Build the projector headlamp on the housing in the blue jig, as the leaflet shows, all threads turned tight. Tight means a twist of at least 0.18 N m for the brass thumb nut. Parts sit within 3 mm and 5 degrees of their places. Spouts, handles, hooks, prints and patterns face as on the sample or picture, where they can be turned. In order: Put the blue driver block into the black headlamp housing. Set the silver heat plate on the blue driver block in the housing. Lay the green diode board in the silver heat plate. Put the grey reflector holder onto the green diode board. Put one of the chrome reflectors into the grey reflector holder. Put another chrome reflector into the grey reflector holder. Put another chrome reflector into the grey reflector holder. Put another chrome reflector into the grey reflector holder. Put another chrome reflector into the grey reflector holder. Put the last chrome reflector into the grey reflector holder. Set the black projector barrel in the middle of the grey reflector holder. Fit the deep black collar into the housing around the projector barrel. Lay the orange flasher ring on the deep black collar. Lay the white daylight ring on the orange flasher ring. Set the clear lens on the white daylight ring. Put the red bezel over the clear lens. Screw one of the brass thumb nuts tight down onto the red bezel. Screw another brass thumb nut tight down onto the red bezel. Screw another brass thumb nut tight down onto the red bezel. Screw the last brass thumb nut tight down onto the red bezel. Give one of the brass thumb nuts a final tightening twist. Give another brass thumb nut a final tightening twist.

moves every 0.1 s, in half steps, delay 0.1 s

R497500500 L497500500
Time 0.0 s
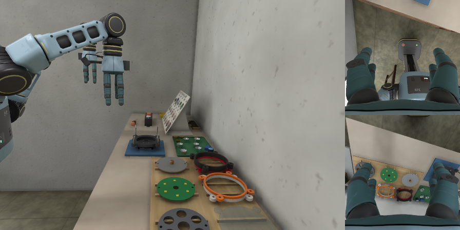C513 R451522408500600500466500594112t519434631i519566631m481566631r481434631e394504371 L400514488500600500534500406112t519566631i519434631m481434631r481566631e332491497

R497496500 L497496500
R497484500e501488504 L497486500e504488499
R496470499e501472501 L497470500e503470500
R496452499e501456504 L497452500e504456499
R496438499e501448513 L496436499e509450497
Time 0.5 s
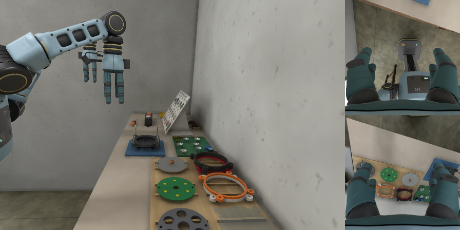C513 R451521408500600500466500594112t519434631i519566631m481566631r481434631e394502371 L401512488500600500534500406112t519566631i519434631m481434631r481566631e332490497

R497434500e500446517 L497434500e510446496
R497434500e500444517 L497434500e509446497
R497438500e500444511 L497440500e506446497
R497440500e500444508 L497442500e504446499
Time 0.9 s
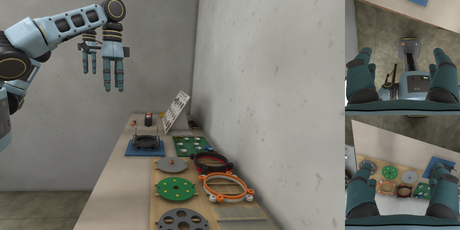C513 R451511407500600500466500594112t519434631i519566631m481566631r481434631e394493373 L400502488500600500534500406112t519566631i519434631m481434631r481566631e332481497

R497442500e503446503 L497444500e503444500
R497442500e503444503 L497442500e503444500
R497442500e503444500 L497442500e503442500
R497440500e501442504 L497440500e504442499
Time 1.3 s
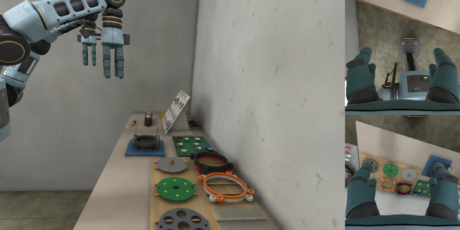C513 R451501407500600500466500594112t519434631i519566631m481566631r481434631e393484373 L400493488500600500534500406112t519566631i519434631m481434631r481566631e332472497

R496440499e503444503 L497440500e504442499
R496446499e506446494 L496446499e501442501
R496460499e504450485 L496458499e497446506
R497476500e504468487
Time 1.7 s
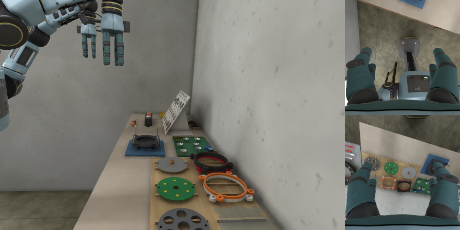C513 R451491407500600500466500594112t519434631i519566631m481566631r481434631e394473372 L400482488500600500534500406112t519566631i519434631m481434631r481566631e332460497

Re503484494 L497488500
hold
hold
hold
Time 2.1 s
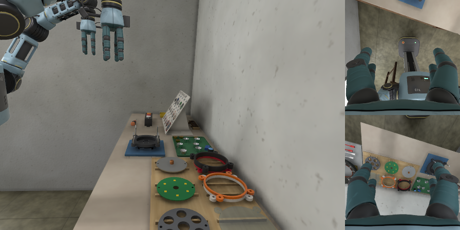C513 R451489407500600500466500594112t519434631i519566631m481566631r481434631e394470371 L400481488500600500534500406112t519566631i519434631m481434631r481566631e331458497

hold
hold
B502502495
B505507485
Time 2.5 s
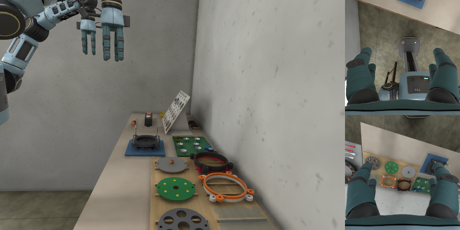C513 R451489407500600500466500594112t519434631i519566631m481566631r481434631e394470371 L401480488500600500534500406112t519566631i519434631m481434631r481566631e332458498

B509512474
R499500504 B513516464
B517519455
B520523446
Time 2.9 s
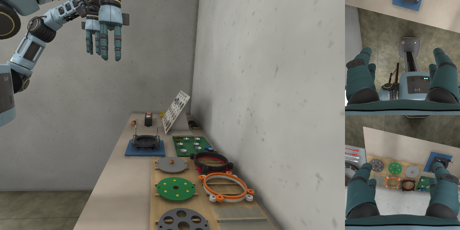C513 R452489400500600500476500597112t519434631i519566631m481566631r481434631e392471370 L410480486500600500524500403112t519566631i519434631m481434631r481566631e343458502

B523527438
B525529431
B527531426
B529532423
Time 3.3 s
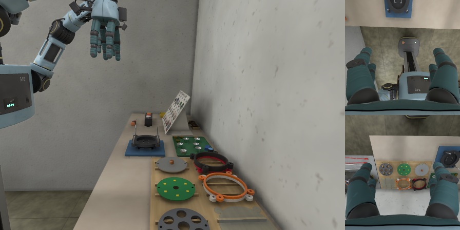C513 R452489387500600500496500600112t519434631i519566631m481566631r481434631e386470369 L428480479500600500504500400112t519566631i519434631m481434631r481566631e366458509

B530533421
B530533420
B529534420
B529533423
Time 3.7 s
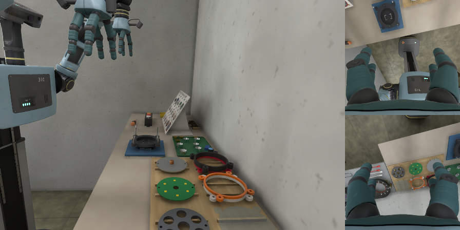C513 R448489371500600500520500598112t519434631i519566631m481566631r481434631e381470370 L448481466500600500480500402112t519566631i519434631m481434631r481566631e393458510

B528531426
B526529431
B523526437
B520523445
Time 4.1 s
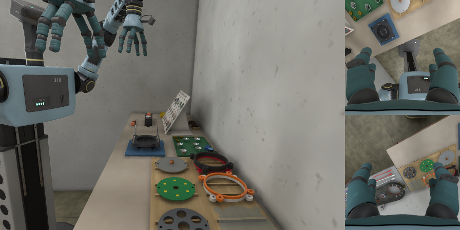C513 R443489360500600500538500593112t519434631i519566631m481566631r481434631e377470371 L460480454500600500462500407112t519566631i519434631m481434631r481566631e412458507

B516520454
B513516463
B509512473
B506507484
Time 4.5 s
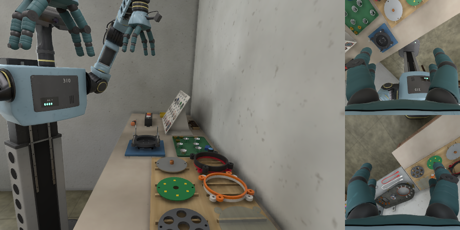C513 R438489352500600500550500586112t519434631i519566631m481566631r481434631e373470372 L467480443500600500450500413112t519566631i519434631m481434631r481566631e430458502

B502503494
hold
hold
hold
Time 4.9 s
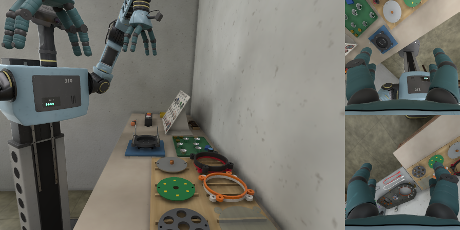C513 R437489352500600500551500586112t519434631i519566631m481566631r481434631e372470373 L467480442500600500449500414112t519566631i519434631m481434631r481566631e431458501

hold
hold
hold
hold
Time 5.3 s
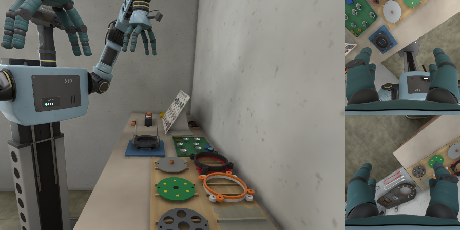C513 R437489352500600500551500586112t519434631i519566631m481566631r481434631e373470373 L468480442500600500449500414112t519566631i519434631m481434631r481566631e431458501

hold
hold
Rt500494497i500506497m500506497r500494497
Rt500484492i500516492m500516492r500484492
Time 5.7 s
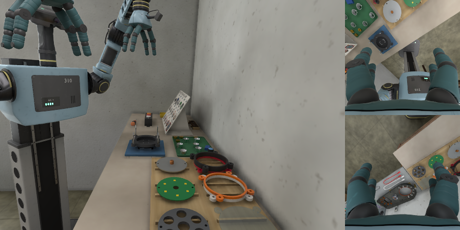C513 R437489352500600500551500586112t519433631i519567631m481567631r481433631e373470373 L468480442500600500449500414112t519566631i519434631m481434631r481566631e431458501

Rt500476486i500524486m500524486r500476486
Rt500478485i500524484m500524484r500476484
Rt500486488
Rt500494494
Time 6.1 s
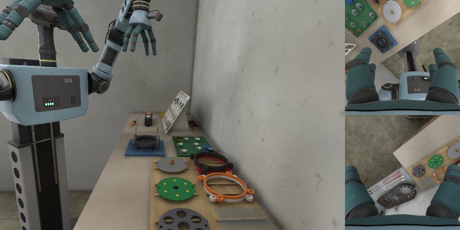C513 R437489352500600500551500586112t519410617i519589618m481589618r481411618e373470373 L468480442500600500449500414112t519566631i519434631m481434631r481566631e431458501

hold
hold
R505514517500496500500t500506504i500495503m500495503r500505503 L510514510501486501500t500493500i500507500m500507500r500493500
R515530533500490500500 L527532519501470501500t500488500i500512500m500512500r500488500e528512517
R529552556500482500500t500506504 L548556532501448504500t500488500i500512500m500512500r500488500e549524533
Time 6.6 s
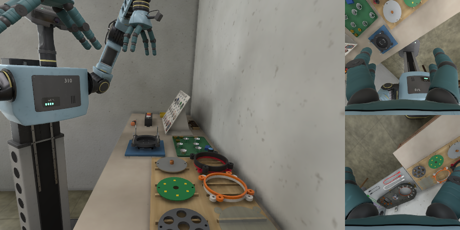C513 R437490353500600500550500586112t519410616i519592615m481592615r481408615e372470372 L468481442499600500452500412109t519562631i519437631m481437631r481563631e432458502

R541570574500476500500i500496503m500496503r500504503 L567576543501428507500t500489500i500511500m500511500r500489500e567536546
R551586590500472500500t500503502i500497502m500497502r500503502 L583594554501412510500t500489500i500511500m500511500r500489500e580550554
R555596600501468499500t500507504i500491506m500491506r500509506 L590602558501404510500t500489500i500511500m500511500r500489500e578556558
R556600604501466499500t500502501i500497502m500497502r500503502 L592608561501400510500t500489500i500511500m500511500r500489500e573562558
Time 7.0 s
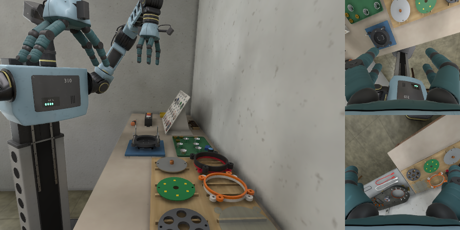C513 R444501364499600499539501592112t519415620i519587618m481587618r481413618e372471372 L479493448495600500489499401080t519547631i519451631m481451631r481549631e444465510

R558602606501466499500t500498499i500499500m500499500r500501500 L592608561500396508500t500489500i500511500m500511500r500489500e563562556
R556602607501466499500i500502498m500502498r500498498 L591610559497396508500t500496500i500511500m500511500r500489500e559568555
R558604606501466499500 L592610561496396507500t500495500i500504500m500504500r500496500e553574555
R558604606501464499500 L592610561494396508500t500497500i500505500m500505500r500495500e550580554
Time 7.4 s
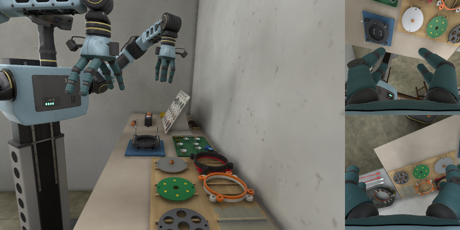C513 R454518380499600499521501598112t519415619i519585620m481585620r481415620e379474374 L494511458490599495544500410058t519537631i519463632m481463632r481537631e453475520

R556604604501466499500 L591610562493396507500t500492499i500510499m500510499r500490499e543578553
R555600600501466499500 L591610562491396506500t500498500i500502500m500502500r500497500e537578550
R551592593501470499500 L590610561493396504500e530576546
R541576577501474499500 L590608561491394503500t500502500i500497500m500497500r500503500e523572541
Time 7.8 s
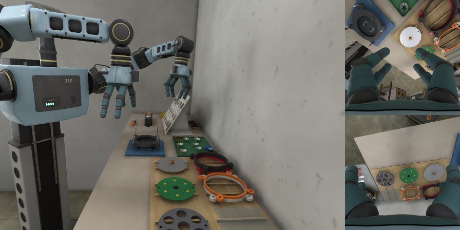C513 R462532394499600499505501600112t519414619i519584620m481584620r481416620e387479378 L507526466490599487582500442046t519532631i519469631m481469631r481531631e458485527

R530558560501480499500 L590608558490394501500e518564536
R518536536 L590608558489394500500e515564533
L590608558489396497500
L590608558490396496500
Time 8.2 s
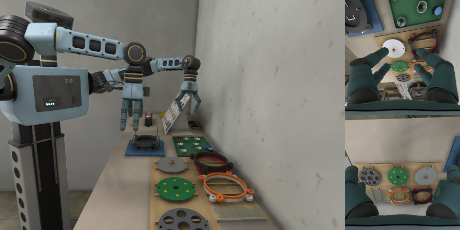C513 R468543405499600500493500600112t519414619i519584620m481584620r481416620e394484384 L524546477500597478600501504051t519534631i519466631m481466631r481534631e462498534

L590608558490396493500e513556510
L590608558490396493500e513552499
L590606558492396491500
L585602554493400490500
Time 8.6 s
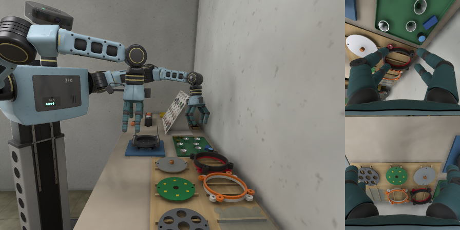C513 R468543406500600500492500600112t519414619i519584620m481584620r481416620e394485384 L539564486515596477582501557051t519534631i519466631m481466631r481534631e464506535

L580594548495406489500
L566578539496422490500
L549558528497442491500e516542462
L529534516499464493500e509530475
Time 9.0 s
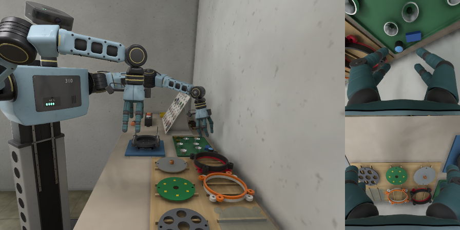C513 R469543406500600500492500600112t519414619i519584620m481584620r481416620e394484384 L552579494528595485545500589051t519534631i519466631m481466631r481534631e466512530

hold
hold
L499498499
hold
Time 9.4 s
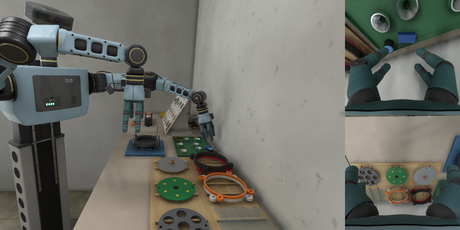C513 R468543406500600500492500600112t519414619i519584620m481584620r481416620e394485384 L555582496532594488535500594051t519534631i519466631m481466631r481534631e467514529

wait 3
R494498500 L494496500
R493498498 L493494498
R493498498
L493494498
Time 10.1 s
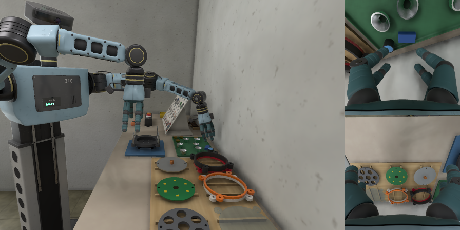C513 R468543406500600500492500600112t519414619i519584620m481584620r481416620e394484384 L555582496532594489535500594051t519534631i519466631m481466631r481534631e467514529

hold
hold
hold
Ri500498501m500498501r500502501 L500508506496494490500
Rt500503502i500494504m500494504r500506504 L504520510492488477500
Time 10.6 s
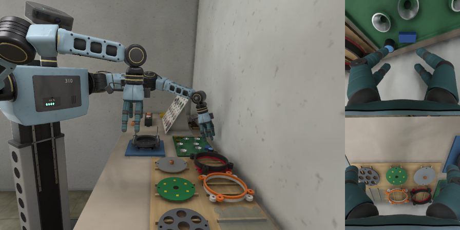C513 R468543406500600500492500600112t519414619i519584620m481584620r481416620e394484384 L555582496532594488535500594051t519534631i519466631m481466631r481534631e467514530

Rt500504502i500496502m500496502r500504502 L507532516489486469500
Rt500504502i500495503m500495503r500505503 L505538514488486467500e484518546
Rt500503502i500497502m500497502r500503502 L501542510490490476500
Rt500504502i500496503m500496503r500504503 L500542503
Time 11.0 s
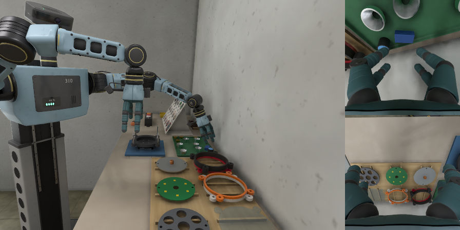C513 R468543406500600500492500600112t519418621i519580622m481580622r481420622e394484384 L557586498545588487528499596051t519534631i519466631m481466631r481534631e465514536

Rt500504503i500496503m500496503r500504503 L497540500
Rt500506504i500495503m500495503r500505503 L496536499t500495500i500505500m500505500r500495500
Ri500496503m500496503r500504503 L496524499
Rt500502501i500498501m500498501r500502501 Lt500495500i500505500m500505500r500495500
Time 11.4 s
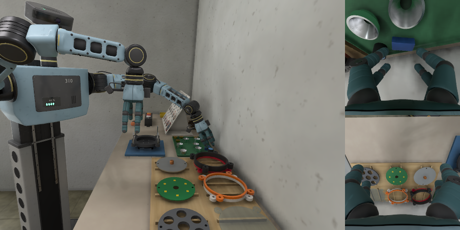C513 R468543406500600500492500600112t519424625i519575626m481575626r481425626e394484384 L557594498550585486526500597047t519531631i519468631m481468631r481532631e465518536

Rt500505502i500492503m500492503r500508503 Lt500495500i500505500m500505500r500495500
Rt500503502i500496502m500496502r500504502 Lt500495500i500505500m500505500r500495500
Rt500507503i500491504m500491504r500509504 Lt500499499i500503499m500503499r500497499
Rt500509504i500486505m500486505r500514505 Lt500495499i500510498m500508498r500492498
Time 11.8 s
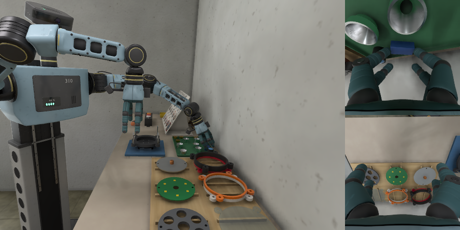C513 R468543406500600500492500600112t519428627i519570628m481570628r481430628e394484384 L557595498551585486526500597041t519528631i519471632m481473631r481527631e465518536

Rt500499499i500504498m500504498r500496498 Lt500491497i500516495m500513496r500487496
Ri500508497m500508497r500492497 Lt500489497i500518495m500514496r500486496
Rt500494498 Lt500487497i500519495m500512496r500488496
Ri500505498m500505498r500495498 Lm500507498r500493498
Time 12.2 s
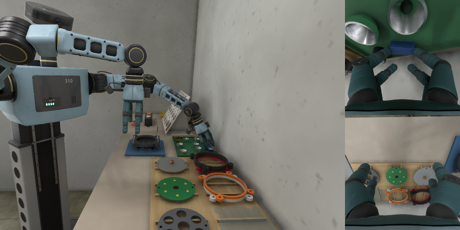C513 R468543406500600500492500600112t519429628i519569629m481569629r481431629e394484384 L557595498551585486526500597038t519527630i519472631m481485628r481515628e465518536

Rt500499500
Ri500499500m500499500r500501500 L497496500m500501500r500499500
Rt500504502i500493503m500493503r500507503 L497480500
Rt500505503i500496503m500496503r500504503 L494460500499502499500
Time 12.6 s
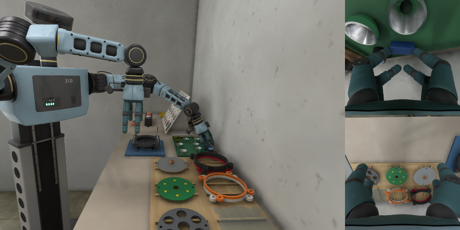C513 R468543406500600500492500600112t519428628i519572628m481572628r481428628e394484384 L557595498551585486526500597038t519526630i519472631m481490626r481510626e465518536

Rt500504502i500496502m500496502r500504502 L480432500499514499500t500490498i500518496m500499501r500501501
Rt500504502i500498501m500498501r500502501 L460412499500530500500i500517496m500498501r500502501
Rt500504502i500496502m500496502r500504502 L425412500500560500500
Rt500507502i500490503m500490503r500510503 L395422498500586500500t500491498i500516496m500497501r500503501
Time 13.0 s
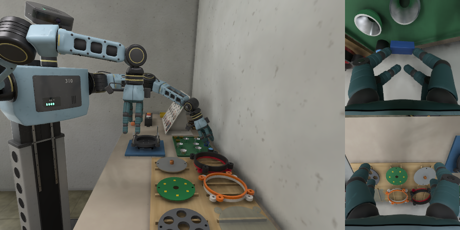C513 R468543406499600500492500600112t519432630i519567630m481567630r481433630e394484384 L555587499550585483531500595038t519527631i519472631m481489627r481511627e462516541

Rt500501500i500496501m500496501r500504501 L374436497500606500500i500515496
Rt500503501i500492502m500492502r500508502 L366440497500616500500
Rt500501500i500499499m500499499r500501499 L363442494499620499500i500516496
Ri500499500m500499500r500501500 L362444492497620500500t500490498i500517496m500502500r500499500
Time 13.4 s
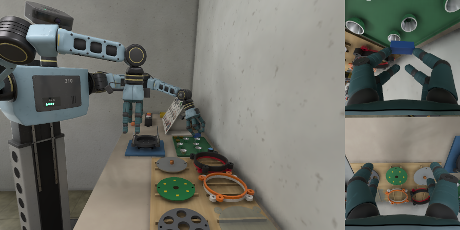C513 R468543406500600500492500600108t519437632i519561632m481561632r481439632e394484384 L538576498536585462573500569038t519527631i519472631m481487628r481513628e452516556

Rt500506501i500494501m500494501r500506501 L362446492499620501500i500518495m500502499r500498499
Rt500503499i500498499m500498499r500502499 L362446492499622501500t500489498
L362452492499622501500i500517496
Rt500502499i500500498m500500498r500500498 L362460492499622501500t500490498i500516496m500499500r500501500
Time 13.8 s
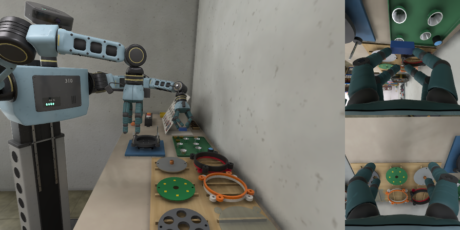C513 R468543406500600500492500600098t519442632i519556632m481556632r481444632e394484384 L513567496502585448600499503038t519527631i519472631m481489627r481512627e445518563

Rt500504500i500498499m500498499r500502499 L362472492500620503500
Rt500505500i500496500m500496500r500504500 L360482491500620503500t500492498i500515496m500497501r500503501
Rt500504500i500495500m500495500r500505500 L362490489500620503500i500514497
Rt500504500i500495500m500495500r500505500 L362498489500620503500m500497501e516490482
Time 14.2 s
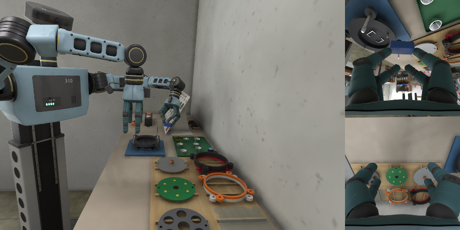C513 R468543406500600500492500600093t519445631i519555631m481555631r481445631e394484384 L494563495474585455586499449038t519527631i519472631m481488627r481513627e445517563

Rt500504500i500496500m500496500r500504500 L364510489500618503500i500515496m500499500e519488479
Rt500504500i500496500m500496500r500504500 L371526491500612503500t500490498i500516496m500501500r500499500e522488476
Rt500504500i500495500m500495500r500505500 L401556493500584503500i500517495m500503499r500498499
Rt500504500 L438582496500552503500t500489497i500518495r500497499
